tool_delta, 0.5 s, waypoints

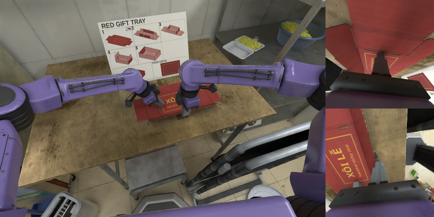R 97 523 361, 2 100 -5, 29 -5 -96, 0. L -12 555 436, 48 86 15, -29 -1 96, 0. Base. Head -6 54. Camera 574, 0 81 59, 100 0 0

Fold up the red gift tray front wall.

R500444495501500500500 L506500510501501500500 B500500500 E499500
